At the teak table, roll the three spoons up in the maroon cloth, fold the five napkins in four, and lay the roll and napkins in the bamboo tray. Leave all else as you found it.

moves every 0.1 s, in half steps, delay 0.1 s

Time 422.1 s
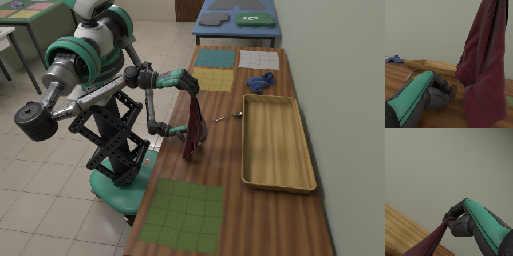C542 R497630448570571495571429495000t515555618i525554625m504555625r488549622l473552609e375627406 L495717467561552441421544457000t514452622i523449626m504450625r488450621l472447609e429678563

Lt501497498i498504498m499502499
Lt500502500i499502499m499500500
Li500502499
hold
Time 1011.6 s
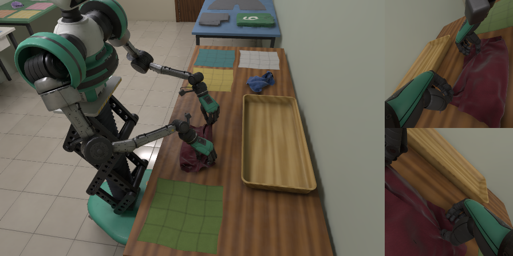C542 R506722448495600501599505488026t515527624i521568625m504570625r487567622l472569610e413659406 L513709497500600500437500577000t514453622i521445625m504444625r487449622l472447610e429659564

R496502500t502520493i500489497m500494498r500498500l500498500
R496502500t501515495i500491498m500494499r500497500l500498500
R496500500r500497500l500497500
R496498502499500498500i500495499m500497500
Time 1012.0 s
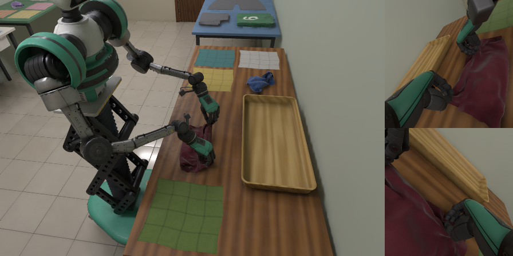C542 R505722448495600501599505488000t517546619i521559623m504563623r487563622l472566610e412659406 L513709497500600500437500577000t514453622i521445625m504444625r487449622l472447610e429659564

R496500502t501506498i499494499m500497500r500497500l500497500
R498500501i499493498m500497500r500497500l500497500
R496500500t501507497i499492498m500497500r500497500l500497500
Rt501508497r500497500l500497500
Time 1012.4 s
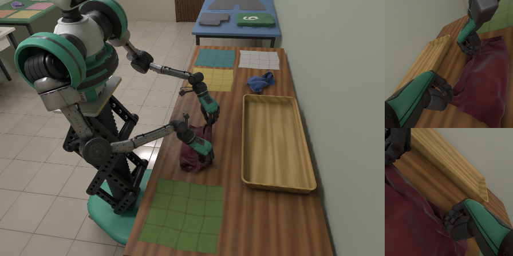C542 R505722448496600500599504488000t516546620i520559624m504560624r487560622l472562610e411659406 L513709497500600500437500577000t514453622i521445625m504444625r487449622l472447610e429659564

R496500500501500497500i500491497m500497499
R496502500500500496500t501509496
R496502500500500496500t501510496m500497499r500499500l500499500
R496502500500500496500i500490497
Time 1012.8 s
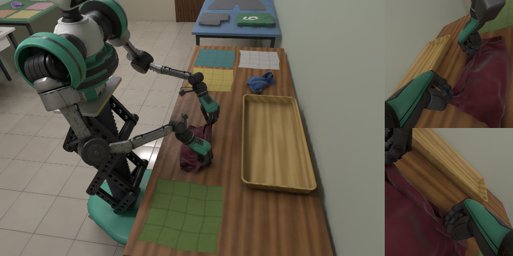C542 R504722448498600500599502488000t516546620i521559624m504559624r487557622l472559610e410660405 L513709497500600500437500577000t514453622i521445625m504444625r487449622l472447610e429659564

R496502500500500496500
R496502500499500494500t501510496m500498500r500499500l500499500
R494502501
R494502501498500496500i499489496m501497499r500499500l500499500
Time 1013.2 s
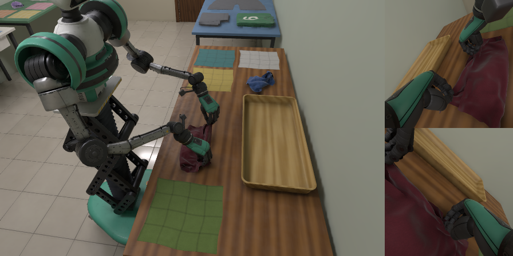C542 R503722448502600500599498488000t516547620i521559625m504558624r487556622l472559610e408660405 L513709497500600500437500577000t514453622i521445625m504444625r487449622l472447610e429659564

R496502500498500496500t501511495r500499500l500499500
Rr500499500
hold
hold
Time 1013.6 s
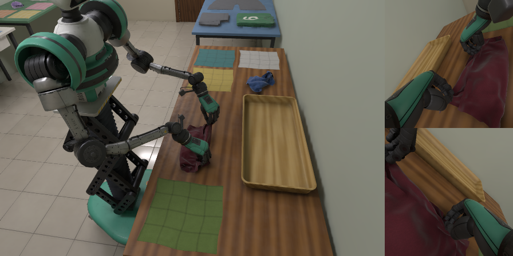C542 R503722449504600499599496488000t516547620i521559625m505557624r487555622l472557610e407660405 L513709497500600500437500577000t514453622i521445625m504444625r487449622l472447610e429659564

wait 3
R500500500t502513494i499487496m500497499
R500498500t502515493i499486495m500496499
R500496500l500499500
R502494499t502516492i499485494m500496498r500499500
R502494499t502517492m500495498l501498500
R500494500
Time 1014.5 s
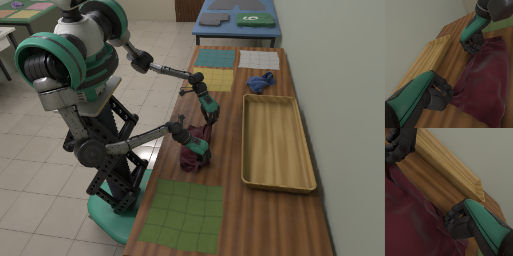C542 R503722448504600499599496488000t516547621i521559625m504556624r487555622l472557610e407660404 L513709497500600500437500577000t514453622i521445625m504444625r487449622l472447610e429659564

R500494500r500499500
R500494500i499484494
R500494500
R500494500
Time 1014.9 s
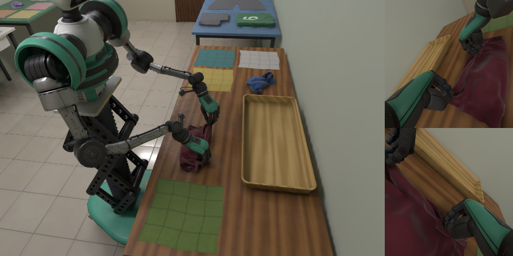C542 R503721448504600499599496488000t516548621i520560625m504556624r487554622l473555610e407660404 L513709497500600500437500577000t514453622i521445625m504444625r487449622l472447610e429659564

R499492498500498500500
R497488499500496500500
R496484497500494500500
R496484497500494500500
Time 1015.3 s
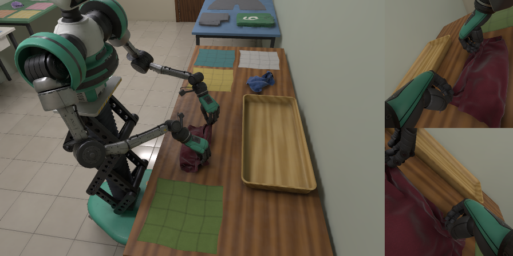C542 R502719448504600499599496490000t515548621i520559625m504556624r487554622l473555610e407660403 L513709497500600500437500577000t514453622i521445625m504444625r487449622l472447610e429659564

R496484497500494500500
R495484498501494502500
R496484497500494500500
R496486497500494500500
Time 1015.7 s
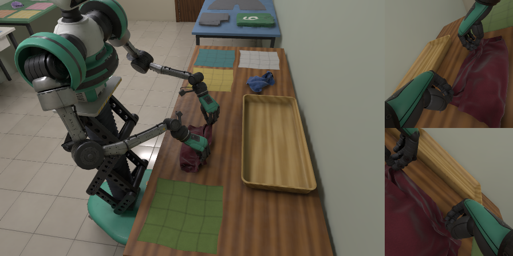C542 R501716448503600500600497494000t515548621i520559625m504556624r487554622l473555610e406659401 L513709497500600500437500577000t514453622i521445625m504444625r487449622l472447610e429659564

R497486499500494500500
R496486497500494500500
hold
hold
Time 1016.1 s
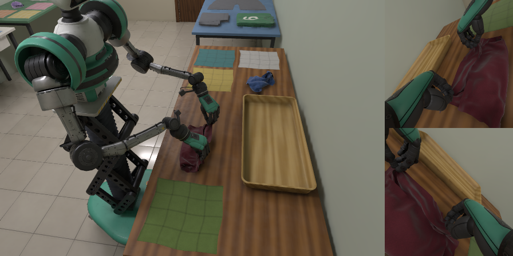C542 R501713447504600500600496498000t515548621i520559625m504556624r487554622l473555610e406658399 L513709497500600500437500577000t514453622i521445625m504444625r487449622l472447610e429659564

hold
R500498500
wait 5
R498498501 L498498501
R497494499501498502500 L496496500
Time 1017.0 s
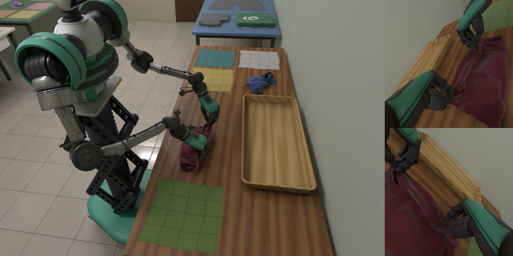C542 R501713447504600500600496499000t515548621i520559625m504556624r487554622l473555610e406658398 L513709497500600500437500577000t514453622i521445625m504444625r487449622l472447610e429659564

R494490497 L492494502501498497500
R491486496499496503500 L488492502
R489484497499496503500e500490482 L486492503500496500500
R488480495499494503500 L484490504
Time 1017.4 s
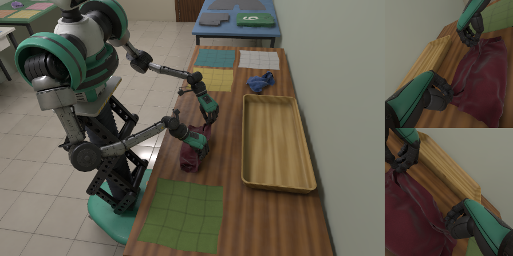C542 R500711447503600500600497500000t515548621i520559625m504556624r487554622l473555610e405657397 L511708498501600500436500577000t514453622i521445625m504444625r487449622l472447610e428659565

R487480496501494502500 L482490505500494500500
R485484497500494504500 L480492506500494500500
R483486498 L480494506500494500500
R485486497501496502500 L479494504500496500500
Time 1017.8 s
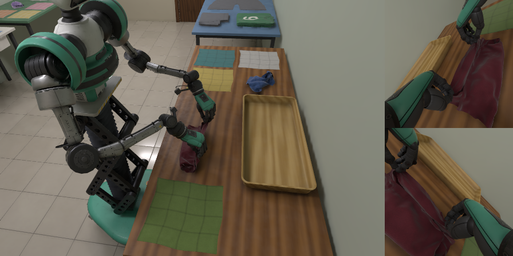C542 R497707446501600500600499504000t515548621i520559625m504556624r487554622l473555610e405655393 L508706499500600500433500574000t514453622i521445625m504444625r487449622l472447610e424659566

R483490498500496500500 L481496503500494500500
R483492498500496500500 L479498504501494502500
R480494497500496500500r500499500 L479498504501494502500
R478494498500496500500 L478498505500494500500
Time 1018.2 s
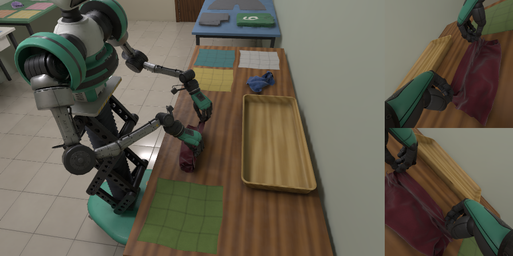C542 R494705446500600500600500507000t515548621i520559625m504556624r487554622l473555610e403654391 L504705499500600500430500572000t514453622i521445625m504444625r487449622l472447610e421660568

R475494500500496500500 L478498505500494500500
R475496500500496500500 L476498506500494500500
R475496500500496500500 L476498506500494500500
R475496500500496500500 L476498506500494500500
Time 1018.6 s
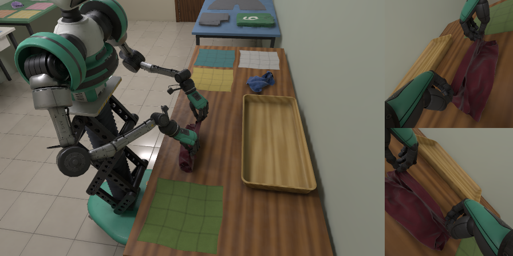C542 R489704446500600500600500509000t515548621i520560625m504556624r487553622l473555610e400653388 L499705500500600500427500569000t514453622i521445625m504444625r487449622l472447610e416660569

R475498500501496502500 L479498504500494500500
R478498500501496502500 L479500504501494502500
R478500500500496500500 L480502501500494500500
R479502502500496500500 L481502503
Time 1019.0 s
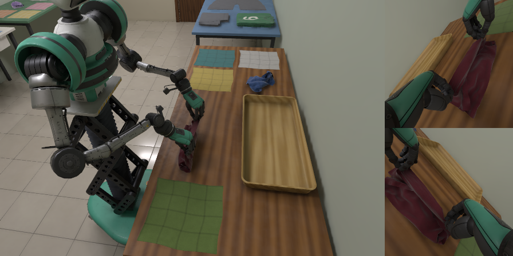C542 R484704446500600500599500512000t515548621i520559625m504556624r487553622l473555610e397652386 L495705501500600500425500566000t514453622i521445625m504444625r487449622l472447610e412660571

R479506502500496500500 L481504503500496500500
R479508502500496500500 L481506503
R478510500500496500500 L481510503500496500500
R478510500500496500500 L483510502500496500500
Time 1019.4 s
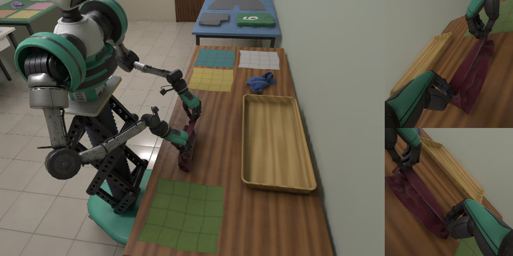C542 R480705446500600500599500515000t515548621i520559625m504556624r487553622l473555610e394652384 L491706502500600500423500563000t514453622i521445625m504444625r487449622l472447610e408660571

R479512502500496500500 L483510502502496499500
R480514501500496500500 L483510502502496499500
R483514502500496500500 L486512503500496500500
R483514502498496501500 L488512502
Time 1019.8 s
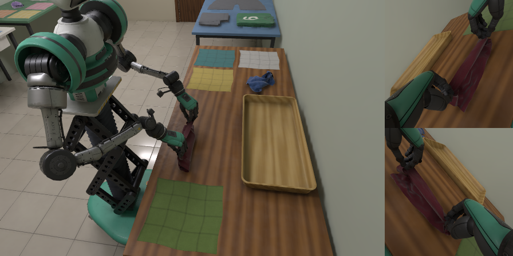C542 R476707446500600500598500518000t515548621i520559625m504556624r487553622l473555610e391651383 L488708502501600500421500561000t514453622i521445625m504444625r487449622l472447610e404660571

R484514504500496500500 L488512504500496500500
R486514503 L488512502
R485516501500498500500 L488512502500496500500
R485518501 L489514501500496500500
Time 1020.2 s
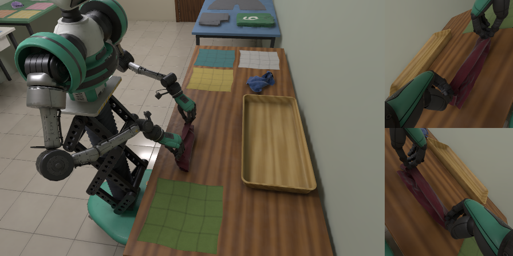C542 R473710447500600500598500520000t515548621i520559625m504556624r487553622l473555610e389651382 L485710502500600500419500559000t514453622i521445625m504444625r487449622l472447610e401660571

R485518501500496500500 L490516503500496500500
R488518502 L490516503500496500500
R489518501 L490512503500496500500
R489516501500498500500 L492512502
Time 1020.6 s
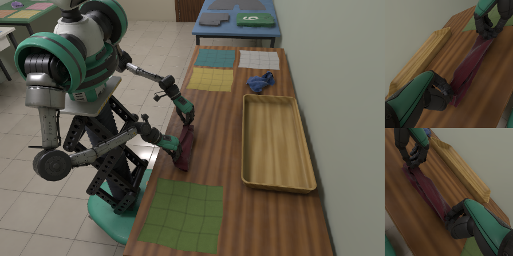C542 R470714447500600500597500522000t515548621i520559625m504556624r487553622l473555610e387651382 L483713503500600500418500557000t514453622i521445625m504444625r487449622l472447610e398660571

R491512500 L494508501500498500500
R496506500 L497506499
R498502501
hold
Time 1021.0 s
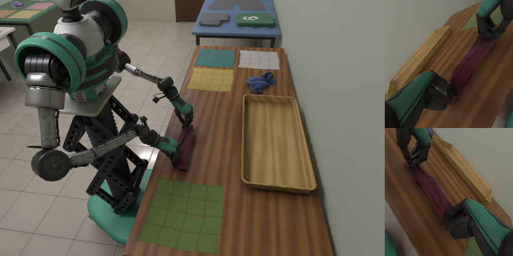C542 R468716447500600500597500523000t515548621i520559625m504556624r487553622l473555610e386651383 L482715503500600500417501556000t514453622i521445625m504444625r487449622l472447610e397660570

R500500500
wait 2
R498500501 L498500501
R497502499 L496502502500498500500
R494506501500502500500 L493506504500496500500
R491508500501502497500 L490508503499496498500
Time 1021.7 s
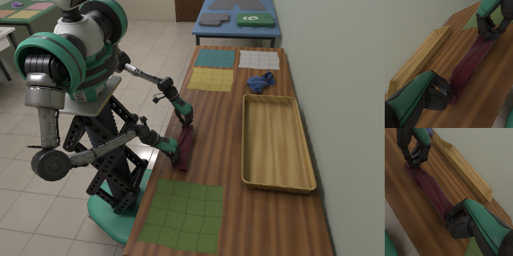C542 R468717448500600500597500523000t515548621i520559625m504556624r487553622l473555610e385651383 L482715503500600500417500556000t514453622i521445625m504444625r487449622l472447610e396660570

R489508501501504497500 L488508502499496498500
R488510502 L488508502498496496500
R489510501501502497500 L488510502498496496500
R488510502501502497500e490500498 L488510502499496498500
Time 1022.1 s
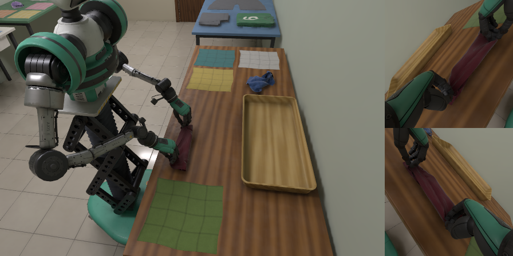C542 R466718448502600501598498521000t515548621i520559625m504556624r487553622l473555610e383651383 L480717503502600499415502553000t514453622i521445625m504444625r487449622l472447610e393660570

R489506501e493500499 L490508503
R492506502499502498500t502514494i500485495e496500500 L490506503500498500500i499513495
R494504501t502509496i500488496m500498499e496500500 L492504502t503487494i499510496m500506497r500499500l500499500
R494502501t501507497i500489496e496500500 L494502501t502501500i500502499m500501499r500495500l500495500
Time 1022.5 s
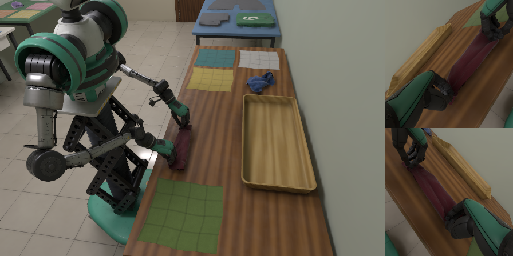C542 R464720448503600501598497520000t515548621i520559625m504556624r487553622l473555610e382651383 L478719504503600498414503552000t514453622i521445625m504444625r487449622l472447610e390660570

R496500500t501503499i500491497m500499500r500502500l500501500 L496502500t501511502i500497500m500498500r500492500
R497500499t500494502i500496499m500502501r500505500l499505500 Lt502512503i500496501l500495499
R497502499t499487503i500501500m500505501r500508500l500508500 L498502501t501514503i500493501m500495501r500494500l500494500
R496502500t499487503i500501500m500504501r500506500l500506500 L496502500t500507501i500496500l500495500
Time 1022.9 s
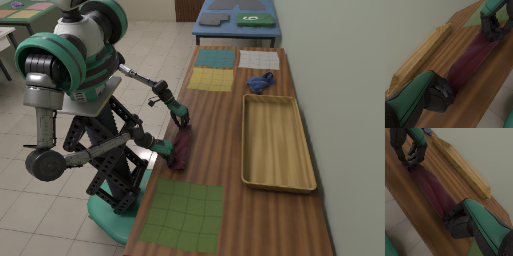C542 R463720448503600501598496520000t516546622i521559626m504556625r487554622l473557610e381651383 L477719504503600499414503551003t515461623i521443625m504442625r487442622l473442609e389660570

Rt500486502i500506500m500505500r500507500l500506500 Lt500505500i500496500m500495500r500496500l500494500
R496500502t500495501i500502500m500501500r500502500l500502500 L496500500t500501500i500498500m500498500r500498500l500497500
R496500502t500494500i500505500m500505500r500505500l500505500 L496500500t500503500i500496500m500496500r500496500l500495500
R496500500t500499500i500502500m500502500r500502500l500502500 L494500501m500498500l500497500
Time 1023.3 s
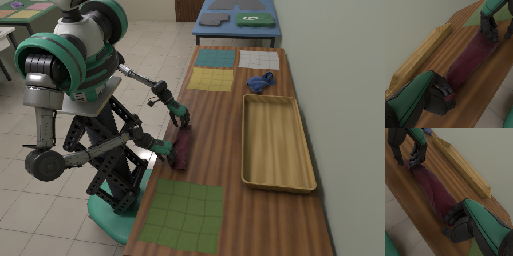C542 R463721448503600501598497520016t515531625i521562625m504562625r487562622l472564610e380651383 L476720504503600498414503551016t515469624i521438625m504437625r487438622l472435609e389659570

R494498501t500497500i500504500m500504500r500504500l500504500 L494500501t500503500i500497500m500497500r500496500l500497500
R491498500t500499500i500502500r500502500l500502500 L492500502i500498500
R488498502500502500500t500498500i500503500m500503500r500503500l500503500 L488498502499498498500t500502500i500498500m500498500r500498500l500498500
R488500502t500498500 L484498504t500502500i500498500m500498500r500498500l500498500
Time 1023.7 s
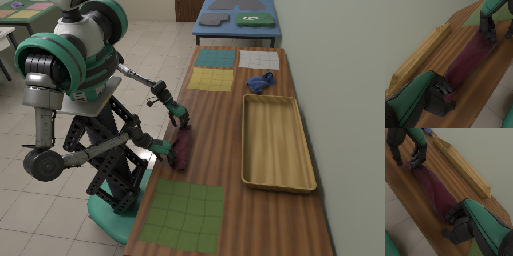C542 R461721449504600501598496520021t515529625i521565625m504565625r487566622l472568610e380651383 L475720504503600498414503551022t515472624i521435625m504434625r487434622l472432609e387659570

R486498503t500497500i500502500m500502500r500502500 L483498502500498500500t500502500l500498500
R486498503500502500500l500502500 L484498504t500502500i500498500m500498500r500498500l500498500
R486498503i500501500m500501500r500501500 L483498502500498500500
R488498502500504500500t500498500i500502500m500502500r500502500l500502500 L486498503500498500500t500502500i500498500m500498500l500498500
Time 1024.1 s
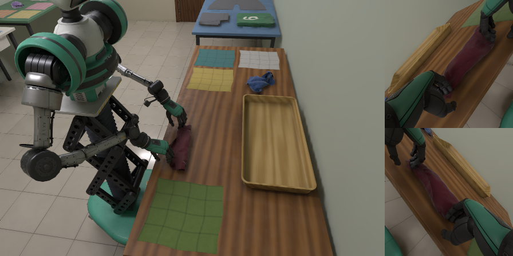C542 R459720449504600500598496518026t515526625i521568625m504568625r487568622l472570610e377651383 L471719505503600498414504550026t515474624i521433625m504432625r487432622l472430609e384658570

R491496500 L489498501500496500500r500499500l500499500
R494496501t500498500i500502500m500502500r500502500l500502500 L494498501t500503500i500498500m500498500r500498500l500498500
R500492500500502500500t500498500i500502500m500502500r500502500 L497494499500496500500i500498500m500498500l500498500
R504486498500504500500t500498500i500502500m500502500l500502500 L502488499500496500500t500503500i500498500m500498500r500498500l500497500
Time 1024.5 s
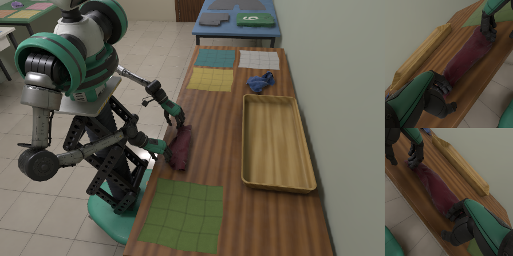C542 R457720449504600500599496517030t515524625i521569625m504570625r487570622l472572610e376651383 L469719505503600498413504548030t515476624i521431625m504430625r487430622l472428609e381657570

R508480494500504500500t500497500i500503500m500503500r500503500l500503500 L504480498500494500500i500498500m500498500r500498500
R513474491502504499500i500502500m500502500r500502500 L506474499499494498500t500502500i500498500m500498500r500497500l500498500
R517468489501504497500t500497500i500503500m500503500r500503500l500503500 L508468498499494498500t500503500i500497500m500497500r500497500l500497500
R519464488501504497500 L510464497499494498500
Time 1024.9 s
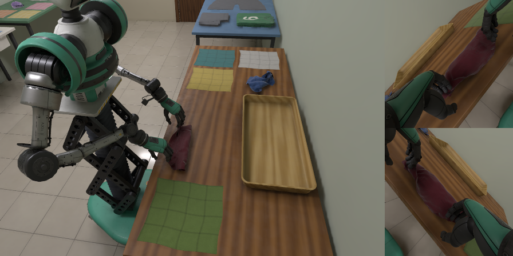C542 R458716448504600501599496514036t515522625i521572625m504572625r487573622l472575610e376650383 L470716505504600498411504545036t515478624i521428625m504428625r487427622l472425609e380657569

R519464488499504498500t501496500i500503500m500503500r500503500l500503500 L512464496499494498500t500503500i500497500m500497500r500497500l500497500
R519462488499504498500t501498500 L512464496499494498500
R517466489499504498500t500496500i500503500m500503500r500503500l500503500 L509466495499494498500t501503500i500497500m500497500r500497500l500497500
R515470490501504497500t500498500 L507470496499494498500
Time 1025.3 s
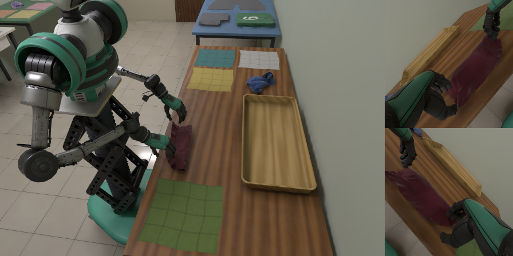C542 R462709446506600501599494511042t515518625i521575625m504576625r487576622l472578610e377649381 L472708504505600497409506541042t514481624i521425625m504425625r487424622l472422609e380658567

R511478492t500496500i500503500m500503500r500503500l500503500 L505478497t500504500i500497500m500497500r500497500l500497500
R506484495 L504486498t500503500
Li500498500
R502498499
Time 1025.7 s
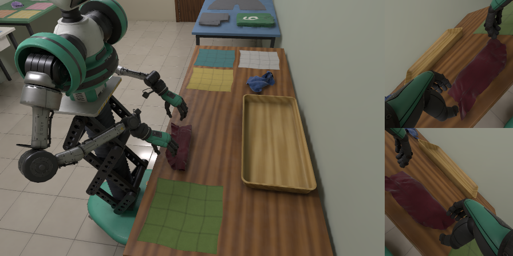C542 R464704444507600501599493509048t515515625i521578625m504579625r487579622l472581610e378648380 L473704504506600497408507539049t515485624i521422625m504421625r487421622l472419609e380659566

hold
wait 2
R504502498500502500500t500499500i500502500m500502500r500502500l500502500 L503502501500498500500t500501500i500499500m500498500r500499500l500498500
R508504498t500498500 L506504499t500502500i500498500m500497500r500497500l500497500
R516508496499504503500t500497500i500503500m500503500r500503500l500503499 L512508498501496502500
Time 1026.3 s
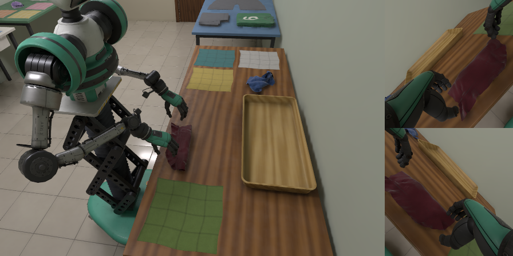C542 R464704444507600501599493509050t515514625i521579625m504579625r487580622l472582610e378648380 L473704503506600497408507539050t515486624i521421625m504421625r487420622l472418609e380659565

R522512495499506503500 L518512495501494502500t500502500i500498500
R529516494499508503500t500497500i500503500m500503500r500503500l500503500 L522516495501490502500t500502500i500498500m500499500r500498500l500499500
R530520493500510504500 L523520492501490502500t500503500i500498500m500498500l500498500
R535520493502510504500t500497500i500503500m500503500r500503500l500502500e526516516 L526520493502490504500i500498500r500498500
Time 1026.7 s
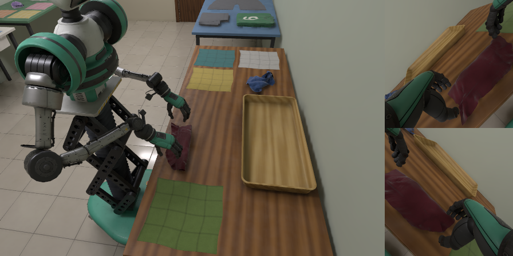C542 R468707443505600500600495505056t515511625i521582625m504582625r487583622l472585609e381650382 L476706503505600498406506535055t515488624i521418625m504418625r487417622l472415609e382661562

R537522492500510504500l501501500e527514517 L528522492502490504500t500502500i500498500m500498500l501498500
R537522492499510503500t500497500i500503500m500503500r500503500l501502500e525514518 L529520494502490504500t500502500i500498500m500498500r500498500
R532520492499510503500l500502500 L526520493501490502500t500502500i500498500m500498500r500498500l500498500e527510482
R528518492499510503500t500497500i500503500m500503500r501503500 L522518495501490502500t500502500i500498500m500498500e525510487
